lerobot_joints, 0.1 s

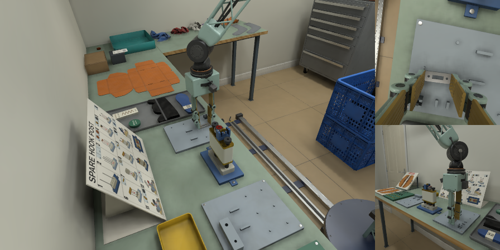R joints 42 53 88 0 39 -135, 684 -581 25, 0 0 -100, 100 6 0, 52. Torso joints 152. Base. Camera 998 182 647, -23 -76 -61, -93 35 -8
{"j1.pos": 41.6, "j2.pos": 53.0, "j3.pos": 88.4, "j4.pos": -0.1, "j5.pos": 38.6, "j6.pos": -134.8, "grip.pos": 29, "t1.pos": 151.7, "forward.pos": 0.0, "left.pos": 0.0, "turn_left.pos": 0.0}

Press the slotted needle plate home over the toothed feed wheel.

{"j1.pos": 41.6, "j2.pos": 53.0, "j3.pos": 88.4, "j4.pos": -0.1, "j5.pos": 38.6, "j6.pos": -134.8, "grip.pos": 23, "t1.pos": 151.7, "forward.pos": 0.0, "left.pos": 0.1, "turn_left.pos": 0.0}
